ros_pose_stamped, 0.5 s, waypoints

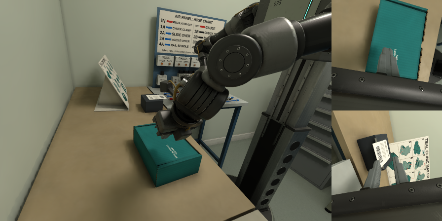R 458 -322 125, 92 29 -27, 27 4 96, 26. L 652 206 141, 13 -59 -80, -98 -22 0, 0. Base. Camera 769 578 394, -26 -87 -41, -96 25 10
right_pose: {position: {x: 0.4583, y: -0.3215, z: 0.1247}, orientation: {x: 0.485, y: 0.632, z: 0.497, w: 0.345}}
right_gripper: {position: 0.0260}
left_pose: {position: {x: 0.6522, y: 0.2061, z: 0.1411}, orientation: {x: 0.740, y: -0.594, z: 0.246, w: 0.198}}
left_gripper: {position: 0.0000}
base: {forward: 0.0000, left: 0.0000, turn_left: 0.000}

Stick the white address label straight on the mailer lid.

right_pose: {position: {x: 0.5007, y: -0.3138, z: 0.0815}, orientation: {x: 0.485, y: 0.632, z: 0.497, w: 0.345}}
left_pose: {position: {x: 0.6522, y: 0.2059, z: 0.1412}, orientation: {x: 0.739, y: -0.594, z: 0.246, w: 0.198}}
base: {forward: -0.0001, left: 0.0000, turn_left: 0.000}
